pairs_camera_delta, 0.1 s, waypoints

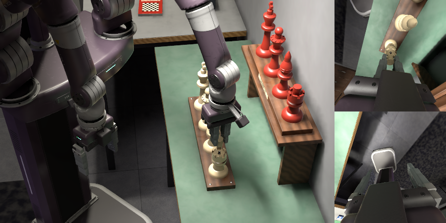R -177 119 1321, 2 75 66, -64 52 -57, 94. L 145 75 1429, 2 75 66, 93 -25 26, 21. Base. Camera 1163, -2 -75 -66

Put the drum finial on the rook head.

R: position x=+0 y=-1 z=+0 | L: position x=+0 y=+12 z=+9 rotation rx=-0.3 ry=+0.0 rz=-0.3 grip=-5 | base forward=+1 left=+0 turn_left=-0.1
